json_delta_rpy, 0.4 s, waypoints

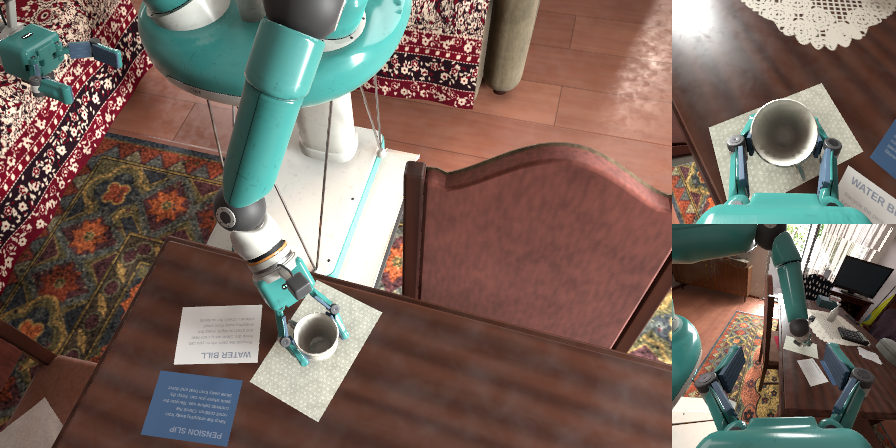R 422 -48 295, 8 99 -15, 96 -4 28, 96. L 615 320 31, 44 57 -70, 79 -61 0, 58. Camera 887 525 859, -48 -25 -84, -32 94 -10

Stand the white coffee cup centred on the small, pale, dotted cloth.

{"right": {"position": {"x": -0.7, "y": 0.1, "z": 0.1}}, "left": {"position": {"x": 0.3, "y": -0.6, "z": -5.3}, "rotation": {"roll": 0.0, "pitch": -0.2, "yaw": 0.7}, "grip": 0.99}}
